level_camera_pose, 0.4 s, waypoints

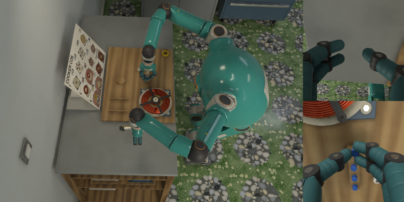R 40 1474 1034, 1 100 -1, -100 1 1, 1, tips 0 -11 145, 12 7 147, -12 8 147. L -10 1407 620, 1 100 0, -4 0 100, 26, tips 0 22 145, 12 -21 146, -12 -21 146. Base. Camera 1552, 4 86 51, 100 -4 0
R510868508501600499400501501001t500500500i500500500m500500500 L497852405501600500496500600026t500500500i500500500m500500500 B500500500

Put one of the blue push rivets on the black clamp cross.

R505866482501600499400501501000t500506498i500495498m500495498 L497852405501600500496500600025
